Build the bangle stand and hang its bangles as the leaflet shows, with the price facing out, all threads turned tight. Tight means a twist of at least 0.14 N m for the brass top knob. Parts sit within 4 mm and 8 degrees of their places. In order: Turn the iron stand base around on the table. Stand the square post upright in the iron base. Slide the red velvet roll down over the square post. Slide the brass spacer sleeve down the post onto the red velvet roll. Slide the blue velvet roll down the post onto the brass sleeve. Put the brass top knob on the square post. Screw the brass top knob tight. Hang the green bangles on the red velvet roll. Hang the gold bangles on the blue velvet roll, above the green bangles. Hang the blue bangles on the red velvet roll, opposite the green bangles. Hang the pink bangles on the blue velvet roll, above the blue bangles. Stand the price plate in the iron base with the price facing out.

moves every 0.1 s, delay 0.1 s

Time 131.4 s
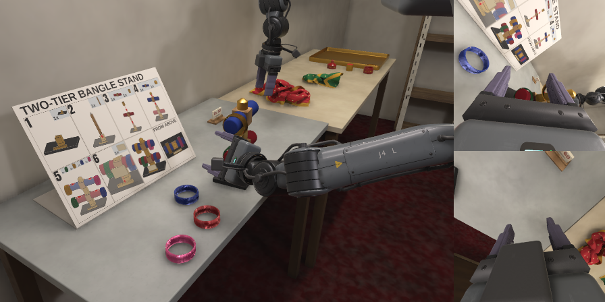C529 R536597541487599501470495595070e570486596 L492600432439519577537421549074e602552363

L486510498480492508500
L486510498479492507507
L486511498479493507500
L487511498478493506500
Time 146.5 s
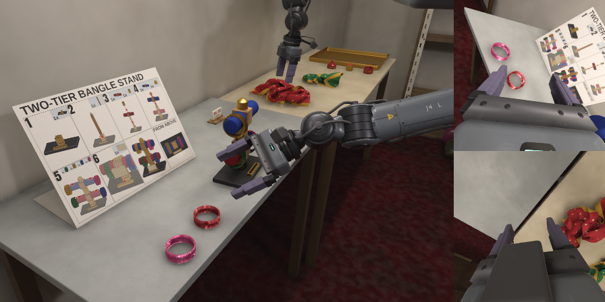C529 R559597579487599501469495595070e593486634 L498602400413546485465461585088e631548396

L466515465479494497500e460512514
L469520468480494497500
L474523471482494497500
L481523479486495497500
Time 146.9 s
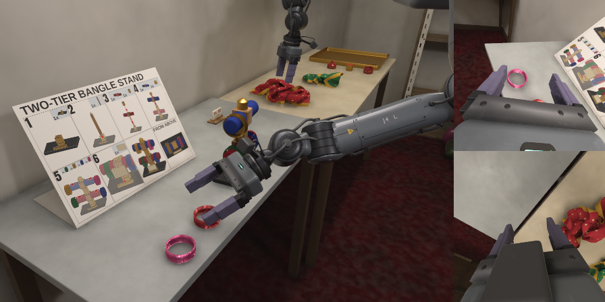C529 R559597579487599501469495595070e593486634 L484610385417542463456490589088e613553403

L488521487491497497500
L494515494495498498500
L498508498
hold
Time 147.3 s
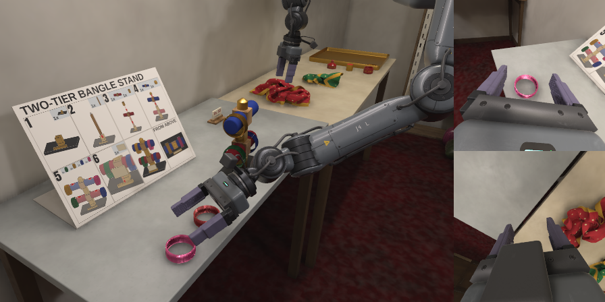C529 R559597579487599501469495595070e593486634 L480617382420541457453500588088e604554409

L500501500500500500500
L500500500
hold
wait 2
L499502499
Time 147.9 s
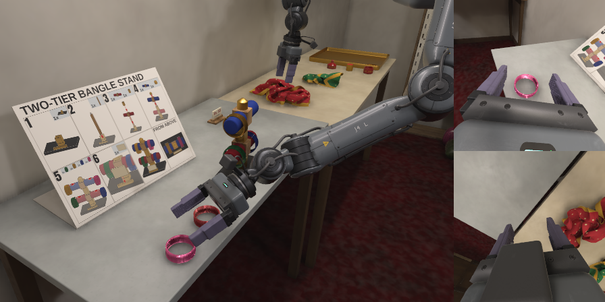C529 R559597579487599501469495595070e593486634 L480617382420541457453500588088e604554409

L498506499500500500497
L495513499
L494519498
L496521499500500500495
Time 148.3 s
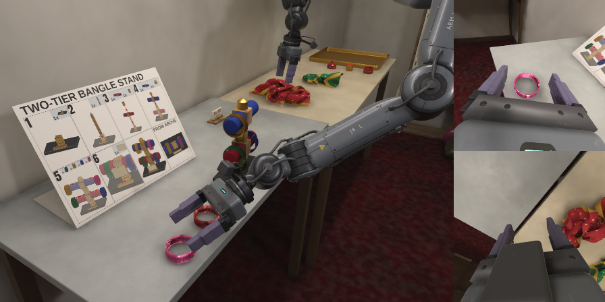C529 R559597579487599501469495595070e593486634 L478623381420541457453500588085e599555413

L498520499
L500514499500500500495
L500507500
L500503500
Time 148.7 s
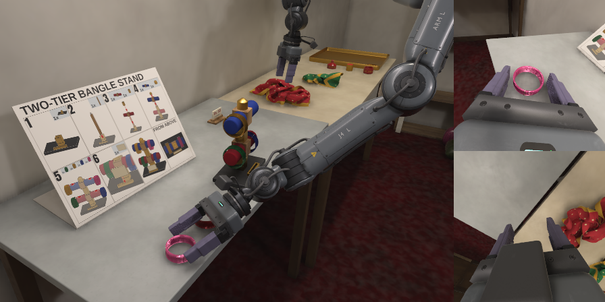C529 R559597579487599501469495595070e593486634 L478629381419541457453500588076e594555417

hold
hold
L501500500500500500495
hold
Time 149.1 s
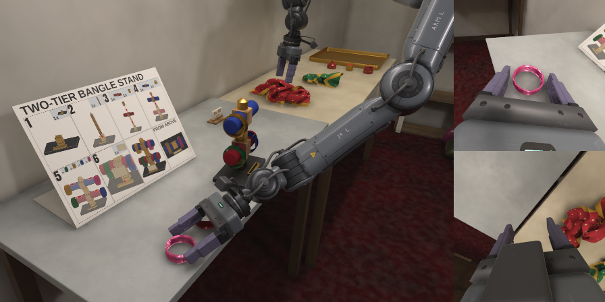C529 R559597579487599501469495595070e593486634 L478629381419541457453500588071e594555417

L500500500500500500495
hold
L500500500500500500495
hold
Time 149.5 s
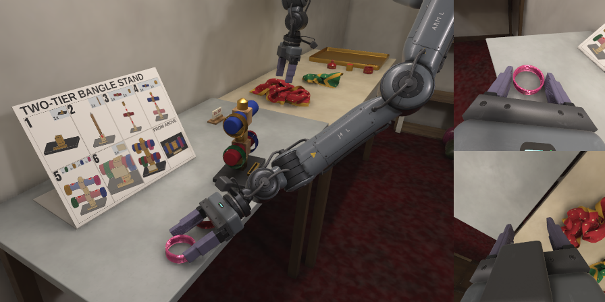C529 R559597579487599501469495595070e593486634 L478629381419541457453500588062e594555417

L500500500500500500495
hold
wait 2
L500498500
L501495500
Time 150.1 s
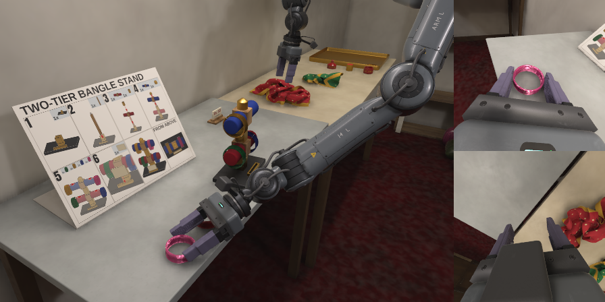C529 R559597579487599501469495595070e593486634 L478629381419541457453500588062e594555417

L503487501
L506478504501501501500
L511468508503502502500
L516463513505503503500e539496475
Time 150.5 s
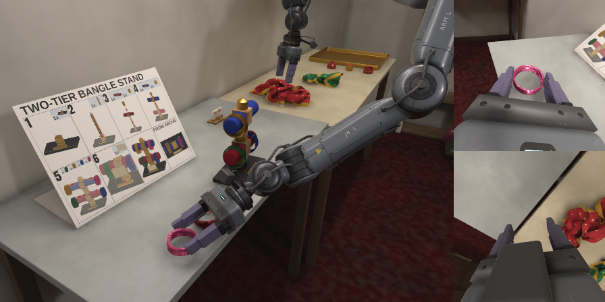C529 R559597579487599501469495595070e593486634 L481619383418541459454497589062e604555409

L521463519509504506500
L525466525513506508500
L528470528515508508500
L529473531517509508500
